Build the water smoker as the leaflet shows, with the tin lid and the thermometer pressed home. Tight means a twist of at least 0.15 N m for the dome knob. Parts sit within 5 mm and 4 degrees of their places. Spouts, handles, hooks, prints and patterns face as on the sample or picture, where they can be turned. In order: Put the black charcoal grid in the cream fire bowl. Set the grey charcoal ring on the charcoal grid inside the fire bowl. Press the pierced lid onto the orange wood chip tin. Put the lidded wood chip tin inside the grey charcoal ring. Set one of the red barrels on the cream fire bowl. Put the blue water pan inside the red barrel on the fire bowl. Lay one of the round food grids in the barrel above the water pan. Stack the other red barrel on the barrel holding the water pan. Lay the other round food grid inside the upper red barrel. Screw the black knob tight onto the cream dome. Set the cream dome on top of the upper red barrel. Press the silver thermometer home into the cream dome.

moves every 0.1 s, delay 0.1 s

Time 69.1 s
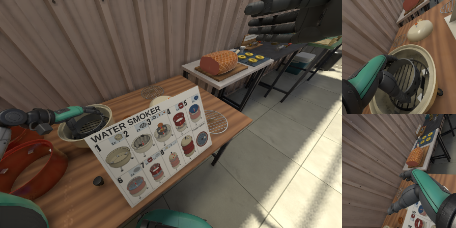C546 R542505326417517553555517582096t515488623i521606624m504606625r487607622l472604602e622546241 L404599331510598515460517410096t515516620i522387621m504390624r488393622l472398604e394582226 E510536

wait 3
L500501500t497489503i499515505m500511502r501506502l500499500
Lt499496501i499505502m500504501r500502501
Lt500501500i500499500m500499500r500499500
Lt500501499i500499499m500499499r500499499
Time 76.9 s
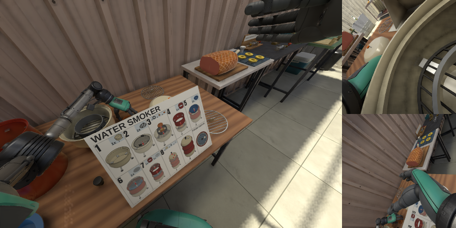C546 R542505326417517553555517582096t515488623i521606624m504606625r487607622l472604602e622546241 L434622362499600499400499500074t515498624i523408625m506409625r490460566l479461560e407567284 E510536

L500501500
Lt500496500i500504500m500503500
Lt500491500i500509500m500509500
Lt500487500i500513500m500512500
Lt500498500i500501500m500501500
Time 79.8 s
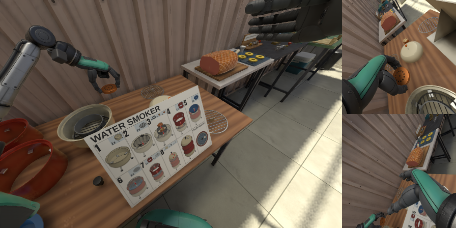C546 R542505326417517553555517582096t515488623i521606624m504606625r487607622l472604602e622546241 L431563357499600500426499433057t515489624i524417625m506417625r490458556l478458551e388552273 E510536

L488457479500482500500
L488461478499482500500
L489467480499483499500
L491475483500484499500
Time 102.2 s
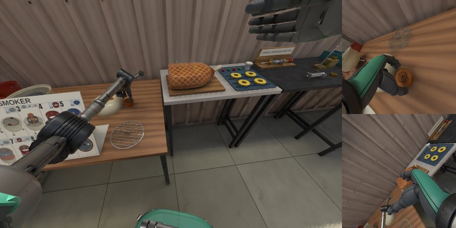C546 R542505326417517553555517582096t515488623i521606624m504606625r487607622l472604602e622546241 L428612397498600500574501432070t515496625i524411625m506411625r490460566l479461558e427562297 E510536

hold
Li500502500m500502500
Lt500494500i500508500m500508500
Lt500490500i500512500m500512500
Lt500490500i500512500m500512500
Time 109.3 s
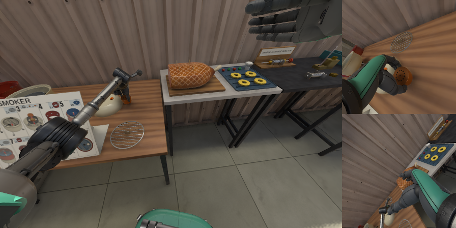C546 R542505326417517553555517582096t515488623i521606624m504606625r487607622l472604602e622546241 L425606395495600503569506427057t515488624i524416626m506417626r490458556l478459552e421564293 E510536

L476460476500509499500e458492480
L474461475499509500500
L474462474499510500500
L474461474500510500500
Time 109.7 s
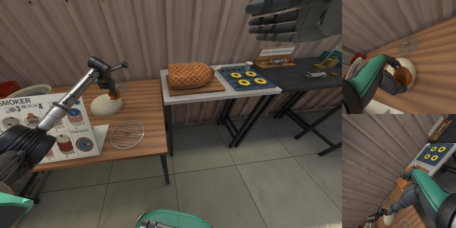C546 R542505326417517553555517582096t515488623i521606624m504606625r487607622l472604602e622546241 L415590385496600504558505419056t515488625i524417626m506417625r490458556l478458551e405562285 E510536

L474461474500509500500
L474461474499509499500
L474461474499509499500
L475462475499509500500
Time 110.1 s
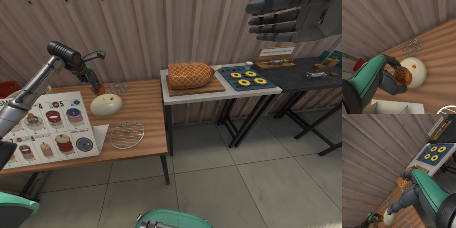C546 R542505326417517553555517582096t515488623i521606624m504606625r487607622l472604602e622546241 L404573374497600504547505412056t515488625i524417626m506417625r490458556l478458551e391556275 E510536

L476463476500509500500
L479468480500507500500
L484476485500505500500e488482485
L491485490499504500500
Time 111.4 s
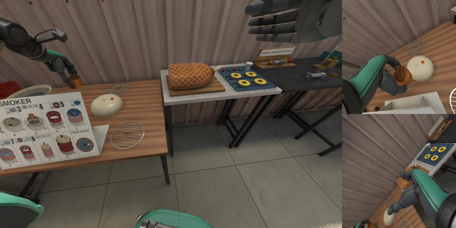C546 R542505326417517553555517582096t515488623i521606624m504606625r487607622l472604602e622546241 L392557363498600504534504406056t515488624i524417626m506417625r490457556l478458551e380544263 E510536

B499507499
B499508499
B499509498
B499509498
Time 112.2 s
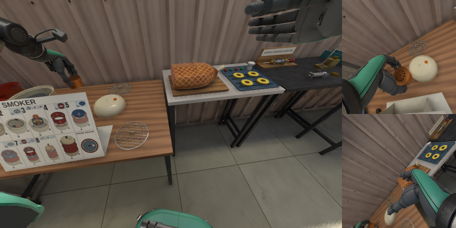C546 R542505326417517553555517582096t515488623i521606624m504606625r487607622l472604602e622546241 L392557363498600504534504406056t515488624i524417626m506417625r490457556l478458551e381544263 E510536

B500510498
B499509498
B499508499
L500499499 B499507499
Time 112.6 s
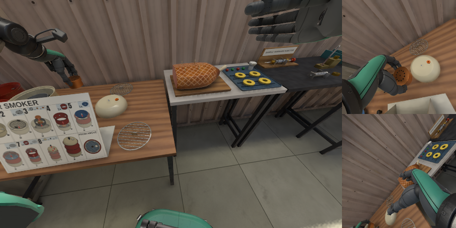C546 R542505326417517553555517582096t515488623i521606624m504606625r487607622l472604602e622546241 L392557363498600504534504406056t515488624i524417626m506417625r490457556l478458551e381544263 E510536

B499506499
B499505499
hold
B500502500
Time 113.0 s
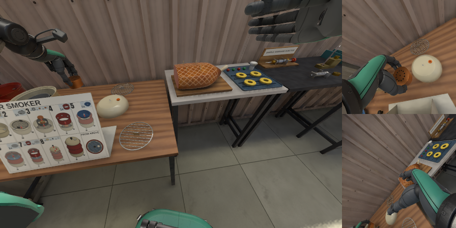C546 R542505326417517553555517582096t515488623i521606624m504606625r487607622l472604602e622546241 L392557363498600504534504406056t515488624i524417626m506417625r490457556l478458551e381544263 E510536

Li499507499m501507499
B500502499
B500503499
B500504499
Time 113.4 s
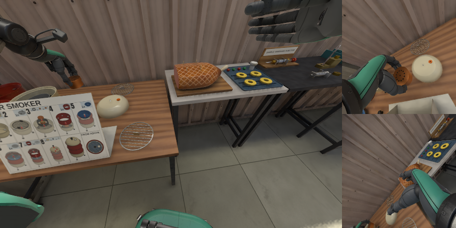C546 R542505326417517553555517582096t515488623i521606624m504606625r487607622l472604602e622546241 L392557363498600504534504406056t515488624i524417625m507417625r490457556l478458551e380544263 E510536

B500506499
B499507499
B499508499
B499509498
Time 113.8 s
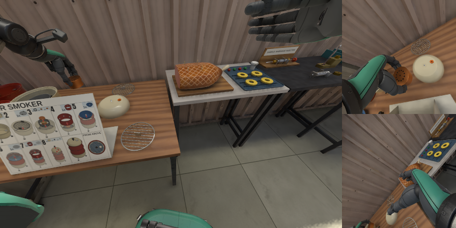C546 R542505326417517553555517582096t515488623i521606624m504606625r487607622l472604602e622546241 L392557363498600504534504406056t515488624i524417625m507417625r490457556l478458551e381544263 E510536

B499510498
B499510498
B499510498
B499510498
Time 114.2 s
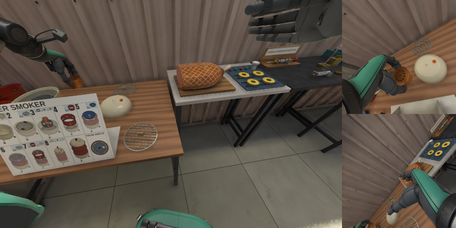C546 R542505326417517553555517582096t515488623i521606624m504606625r487607622l472604602e623546241 L392557363498600504534504406056t515488624i524417625m507417625r490457556l478458551e381544263 E510536

B499510499
B499509499
B499508498
B500508498
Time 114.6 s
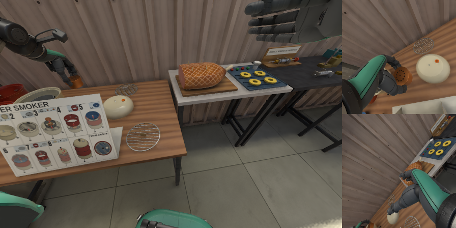C546 R542505326417517553555517582096t515488623i521606624m504606625r487607622l472604602e623546241 L392557363498600504534504406056t515488624i524417625m507417625r490457556l478458551e381544263 E510536

B500507499
B500505499
B499503499
hold
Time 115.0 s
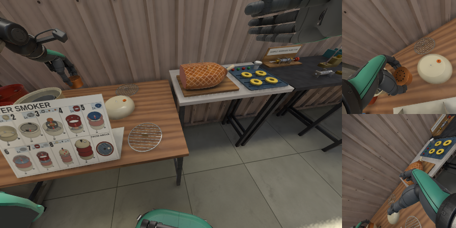C546 R542505326417517553555517582096t515488623i521606624m504606625r487607622l472604602e622546241 L392557363498600504534504406056t515488624i524417625m507417625r490457556l478458551e381544263 E510536

hold
B500501500
B500503500
B500504499
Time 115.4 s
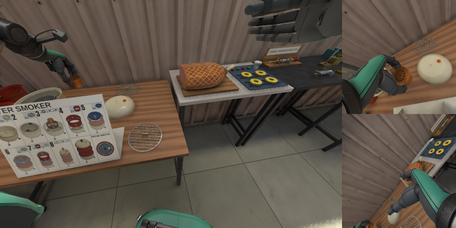C546 R542505326417517553555517582096t515488623i521606624m504606625r487607622l472604602e622546241 L392557363498600504534504406056t515488624i524417625m507417625r490457556l478458551e380544263 E510536

B500505499
Lt502485498m499507499 B499507499
B499508499
B499508498
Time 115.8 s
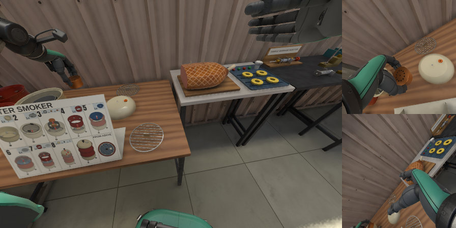C546 R542505326417517553555517582096t515488623i521606624m504606625r487607622l472604602e622546241 L392557363498600504534504406056t515488624i524417625m507417625r490457556l478458551e381544263 E510536

B500509498
B499510498
B499510499
B499510498
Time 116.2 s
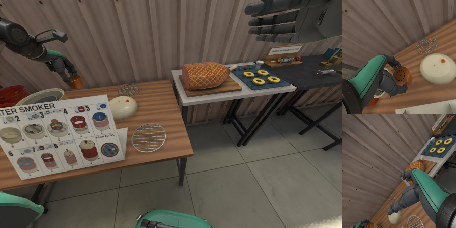C546 R542505326417517553555517582096t515488623i521606624m504606625r487607622l472604602e622546241 L392557363498600504534504406056t516488624i523416625m506417625r490457556l478458551e381544263 E510536

B499511498
B499511498
Lt500486499 B499510499
B499509498
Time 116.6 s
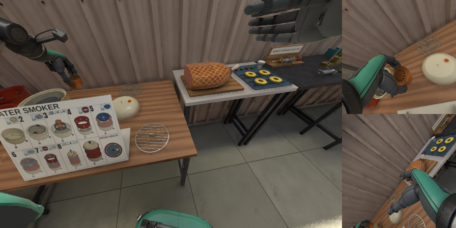C546 R542505326417517553555517582096t515488623i521606624m504606625r487607622l472604602e623546241 L392557363498600504534504406056t516488624i523416625m506417625r490457556l478458551e381544263 E510536

B499508498
B500507498
B500507499
B499506499
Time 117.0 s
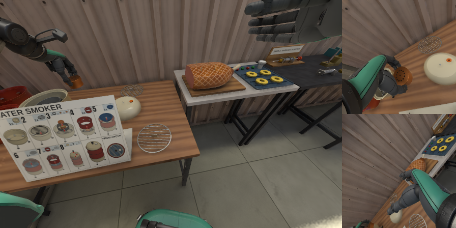C546 R542505326417517553555517582096t515488623i521606624m504606625r487607622l472604602e622546241 L392557363498600504534504406057t515488624i523417625m506417625r490457556l478458551e381544263 E510536

B499504500
B500503500
hold
hold
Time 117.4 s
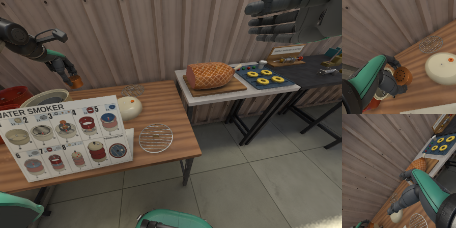C546 R542505326417517553555517582096t515488623i521606624m504606625r487607622l472604602e622546241 L392557364498600504534504406057t515488624i523417625m506417625r490457556l478458551e381544263 E510536

Lt499485498i500507500 B500501499
B500503499
B499505499
B499506499
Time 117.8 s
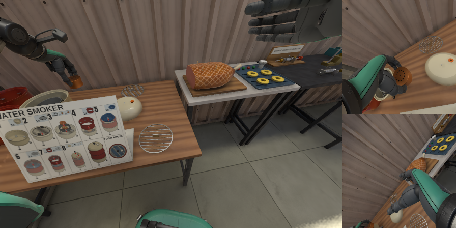C546 R542505326417517553555517582096t515488623i521606624m504606625r487607622l472604602e622546241 L392557363498600504534504406056t514488624i524417625m506417625r490457556l478458551e380544263 E510536

B499507499
B499508499
B499509498
B500510498
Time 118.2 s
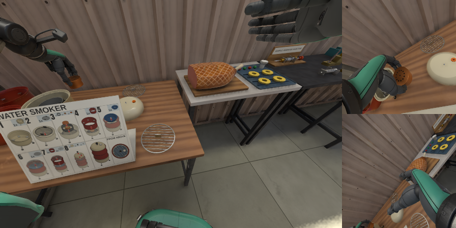C546 R542505326417517553555517582096t515488623i521606624m504606625r487607622l472604602e622546241 L392557363498600504534504406056t514488624i524417625m506417625r490457556l478458551e381544263 E510536

Lt502486499 B500510498
B499510498
B499510498
B499510499
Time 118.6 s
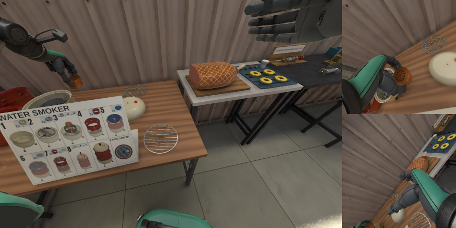C546 R542505326417517553555517582096t515488623i521606624m504606625r487607622l472604602e623546241 L392557363498600503534504406057t515488624i524417625m506417625r490457556l478458551e381544263 E510536

B499510499
B499509498
B499508498
B499506499
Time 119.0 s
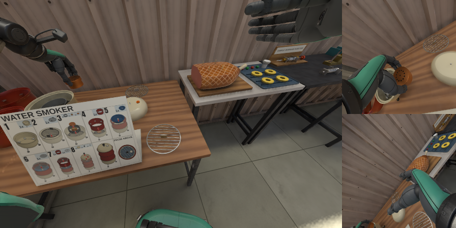C546 R542505326417517553555517582096t515488623i521606624m504606625r487607622l472604602e623546241 L392557363498600504534504406057t515488624i524417625m506417625r490457556l478458551e381544263 E510536

B500505499
B500504499
B500503499
hold
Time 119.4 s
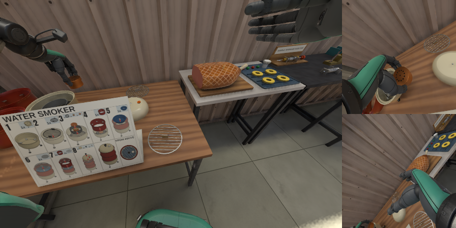C546 R542505326417517553555517582096t515488623i521606624m504606625r487607622l472604602e622546241 L392557363498600504534504406057t515488624i524417625m506417625r490457556l478458551e381544263 E510536

B500501500
B499502500
B499503500
B500505499
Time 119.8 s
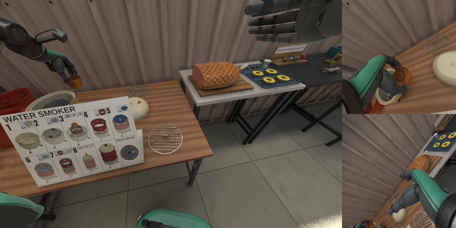C546 R542505326417517553555517582096t515488623i521606624m504606625r487607622l472604602e622546241 L392557363498600504534504406057t515488624i524417625m506417625r490457556l478458551e380544263 E510536

B500507499
B499508499
B499508499
B499509498
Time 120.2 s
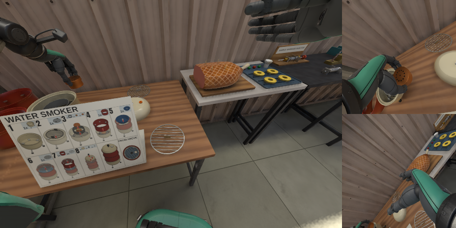C546 R542505326417517553555517582096t515488623i521606624m504606625r487607622l472604602e622546241 L392557363498600503534504406057t515488624i524417625m506417625r490457556l478458551e381544263 E510536

B499510498
B499510498
B499510498
B499510498
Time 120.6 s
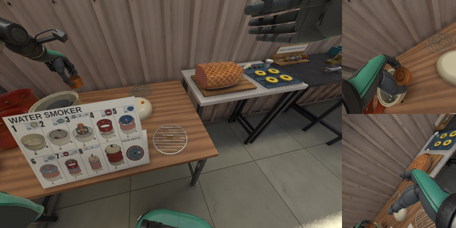C546 R542505326417517553555517582096t515488623i521606624m504606625r487607622l472604602e623546241 L392557363498600504534504406057t515488624i524417625m506417625r490457556l478458551e381544263 E510536

B499510498
B499509498
B500509498
B500508499
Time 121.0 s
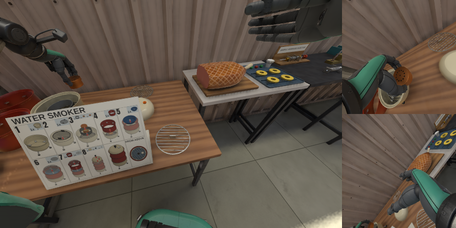C546 R542505326417517553555517582096t515488623i521606624m504606625r487607622l472604602e623546241 L392557363498600504534504406057t515488624i524417625m506417625r490457556l478458551e381544263 E510536

B499507499
B499505499
B500504499
B500503500
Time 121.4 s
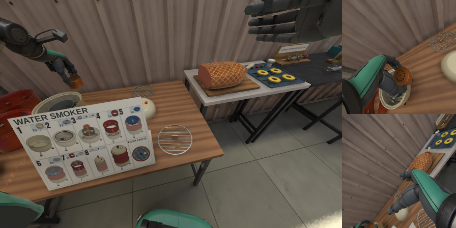C546 R542505326417517553555517582096t515488623i521606624m504606625r487607622l472604602e622546241 L392557363498600504534504406057t515488624i524417625m506417625r490457556l478458551e381544263 E510536

hold
hold
B500502499
B500504499
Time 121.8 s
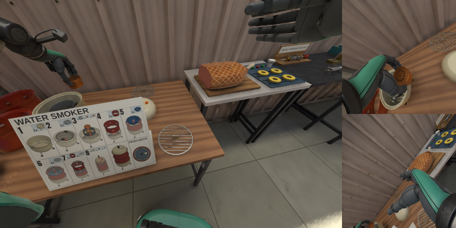C546 R542505326417517553555517582096t515488623i521606624m504606625r487607622l472604602e622546241 L392557363498600504534504406057t515488624i524417625m506417625r490457556l478458551e381544263 E510536

B499505499
B499506499
B499507499
B499508499
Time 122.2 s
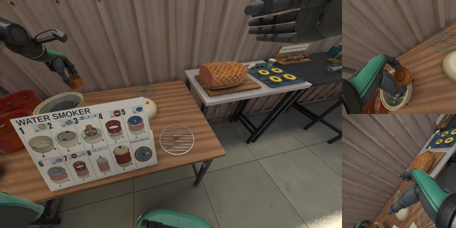C546 R542505326417517553555517582096t515488623i521606624m504606625r487607622l472604602e622546241 L392557363498600504534504406057t515488624i524417625m506417625r490457556l478458551e381544263 E510536

B499509498
B500510498
B500510498
B499510498
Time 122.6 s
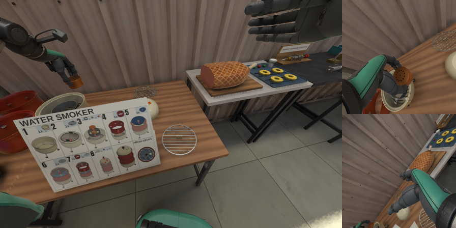C546 R542505326417517553555517582096t515488623i521606624m504606625r487607622l472604602e623546241 L392557363498600504534504406057t515488624i524417625m506417625r490457556l478458551e381544263 E510536

B499511498
B499510498
B499509498
B499508499
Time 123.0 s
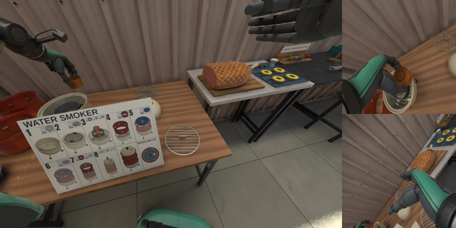C546 R542505326417517553555517582096t515488623i521606624m504606625r487607622l472604602e623546241 L392557363498600504534504406057t515488624i524417625m506417625r490457556l478458551e381544263 E510536

B499508499
B499507499
B500505499
B500503499
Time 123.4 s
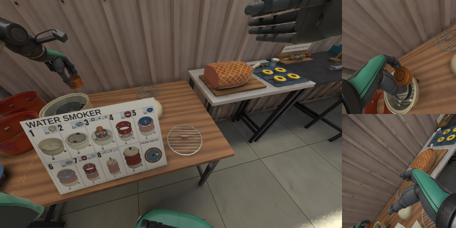C546 R542505326417517553555517582096t515488623i521606624m504606625r487607622l472604602e622546241 L392557363498600504534504406057t515488624i524417625m506417625r490457556l478458551e381544263 E510536

B500502499
hold
B500501500
B499503500
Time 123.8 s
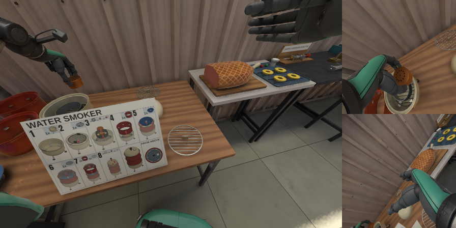C546 R542505326417517553555517582096t515488623i521606624m504606625r487607622l472604602e622546241 L392557363498600504534504406057t515488624i524417625m506417625r490457556l478458551e380544263 E510536

B499504500
B500506499
B500507499
B499508498
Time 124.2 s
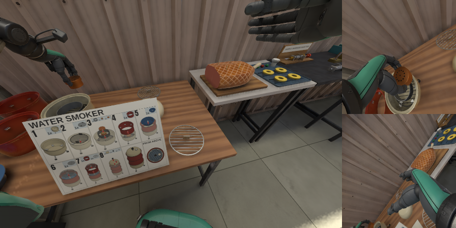C546 R542505326417517553555517582096t515488623i521606624m504606625r487607622l472604602e622546241 L392557364498600504534504406057t515488624i524417625m506417625r490457556l478458551e381544263 E510536

B499508498
B499509498
B499510499
B499511498
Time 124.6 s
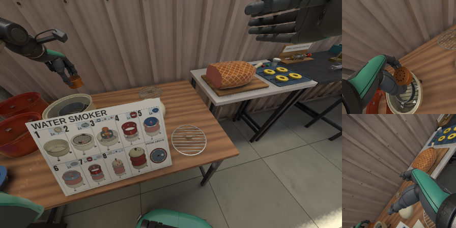C546 R542505326417517553555517582096t515488623i521606624m504606625r487607622l472604602e622546241 L392557363498600504534504406057t515488624i524417625m506417625r490457556l478458551e381544263 E510536

B499511498
B499510498
B499509499
B499508498
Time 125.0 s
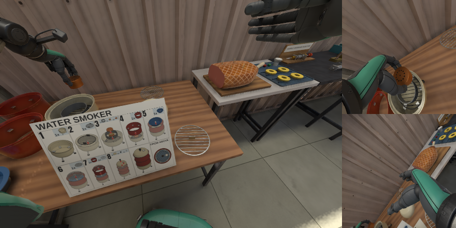C546 R542505326417517553555517582096t515488623i521606624m504606625r487607622l472604602e623546241 L392557363498600504534504406057t515488624i524417625m506417625r490457556l478458551e381544263 E510536

B500508498
B500507499
B500505500
B499503499
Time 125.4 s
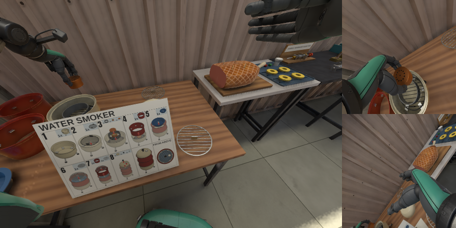C546 R542505326417517553555517582096t515488623i521606624m504606625r487607622l472604602e622546241 L392557363498600504534504406057t515488624i524417625m506417625r490457556l478458551e381544263 E510536

hold
B500501500
B500502500
B500503500
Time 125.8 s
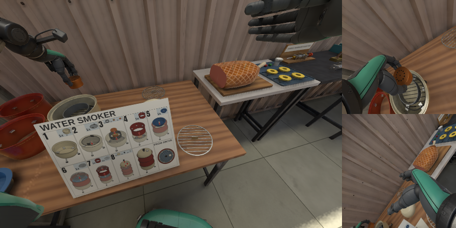C546 R542505326417516553555517582096t515488623i521606624m504606625r487607622l472604602e622546241 L392557364498600504534504406057t515488624i524417625m506417625r490457556l478458551e380544264 E510536

Li498508499m501507499 B500504499
B500505499
B499506499
B499507499
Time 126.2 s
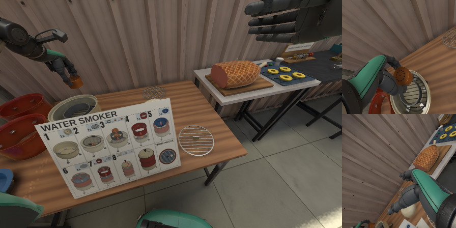C546 R542505326417517553555517582096t515488623i521606624m504606625r487607622l472604602e622546241 L392557363498600504534504406057t515488624i523417625m507417625r490457556l478458551e381544263 E510536

B499508498
B499509498
Lt501485498i500507500 B499510498
B499511498
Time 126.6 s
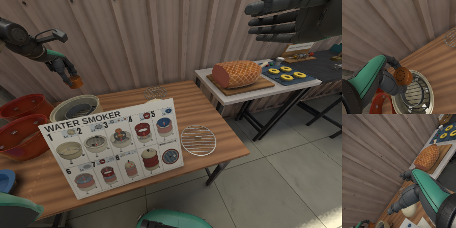C546 R542505326417517553555517582096t515488623i521606624m504606625r487607622l472604602e622546241 L392557363498600504534504406057t515488624i523417625m507417625r490457556l478458551e381544263 E510536

B499511498
B499510499
B499510499
B499509498
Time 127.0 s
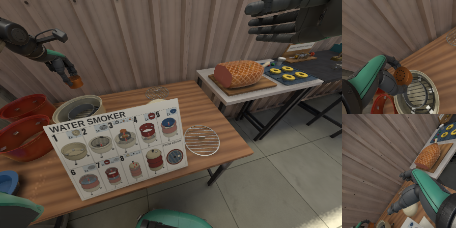C546 R542505326417517553555517582096t515488623i521606624m504606625r487607622l472604602e623546241 L392557363498600504534504406056t515488624i524417625m507417625r490457556l478458551e381544263 E510536

B499509498
B500508498
B500507499
B499506499
